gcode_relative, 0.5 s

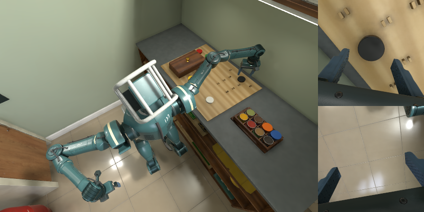R 230 -405 33, -1 -1 -100, 0 100 -1, 110. L 40 796 79, 1 0 -100, -71 -70 -1, 72. Base. Camera 416 -84 947, -48 19 -86, 50 86 -10

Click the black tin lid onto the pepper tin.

T2 G91 G1 X-1.0 Y1.0 Z-44.4 A0.0 B0.0 C0.5 S71.9
